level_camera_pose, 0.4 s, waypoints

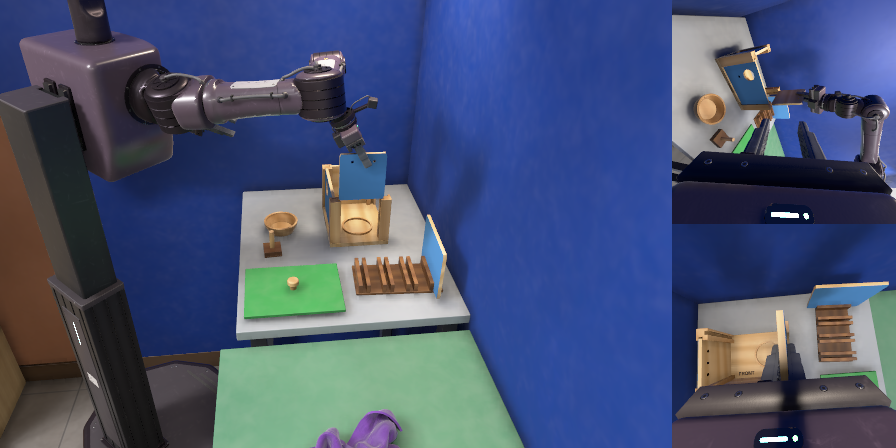R 92 636 1282, 47 88 5, 12 0 -99, 9. L -285 585 1387, 95 29 -14, 25 -94 -25, 40. Base. Camera 1766, 1 55 84, 100 -2 0
R523659571547588505512500401009 L429646597595529486525406475040 B500500500

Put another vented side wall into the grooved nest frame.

R523681570547588506512501401000
